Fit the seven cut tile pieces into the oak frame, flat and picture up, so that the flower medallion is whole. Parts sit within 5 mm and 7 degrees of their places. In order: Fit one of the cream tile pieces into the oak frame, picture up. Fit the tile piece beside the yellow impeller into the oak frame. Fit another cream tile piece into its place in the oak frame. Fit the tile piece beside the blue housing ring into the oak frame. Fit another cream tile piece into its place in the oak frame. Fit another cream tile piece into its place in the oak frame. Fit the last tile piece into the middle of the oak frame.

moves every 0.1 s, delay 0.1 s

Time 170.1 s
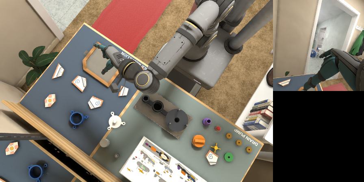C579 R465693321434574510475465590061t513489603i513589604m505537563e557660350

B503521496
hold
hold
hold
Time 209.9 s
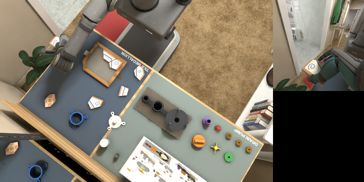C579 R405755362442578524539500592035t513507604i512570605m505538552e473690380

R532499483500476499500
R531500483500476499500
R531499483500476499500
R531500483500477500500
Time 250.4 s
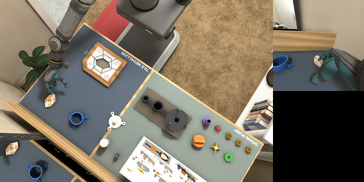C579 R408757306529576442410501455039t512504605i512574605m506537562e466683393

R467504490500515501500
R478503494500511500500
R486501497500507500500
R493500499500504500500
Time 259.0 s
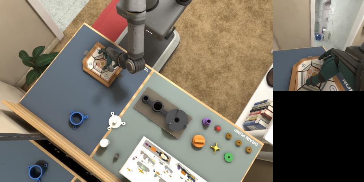C579 R457753341439577482472500596050t513497605i512581605m506537558e498673386

R509450517
R513463524
R516479529
R517491531
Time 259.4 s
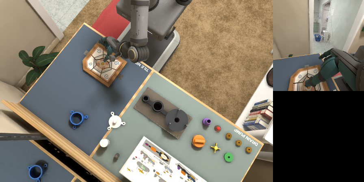C579 R461737347439577481471500596052t513495605i512584605m506537562e501665397

R514497526
R510500518
R505500509
hold
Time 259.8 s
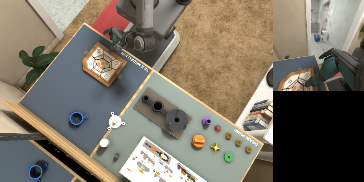C579 R465736355439577481471500596053t513495605i512584605m506537562e504662406

hold
R499500500
hold
hold
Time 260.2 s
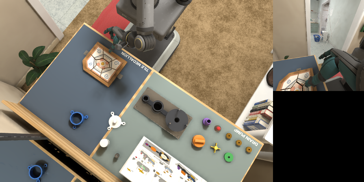C579 R466736355439577482472500596053t513495605i512584605m506537562e504662406

hold
hold
hold
hold
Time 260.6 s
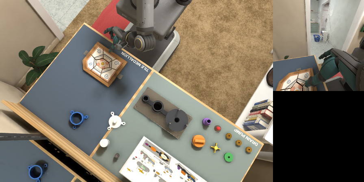C579 R466736356439577482472500596053t513495605i512584605m506537562e504662406

done
